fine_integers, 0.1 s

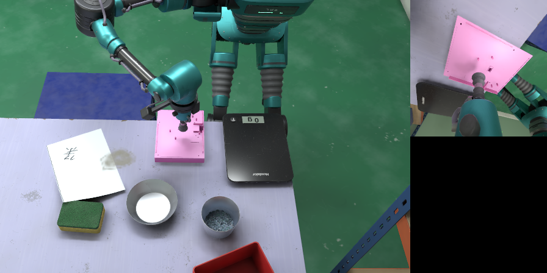R 415 -232 808, 0 0 -100, -78 -62 0, 40. Camera 1061 -220 1672, -58 4 -81, 1 100 4
41522,-23229,80846,-28262,13663,9,4000

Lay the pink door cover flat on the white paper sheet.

41474,-23121,78952,-28260,13656,14,4000
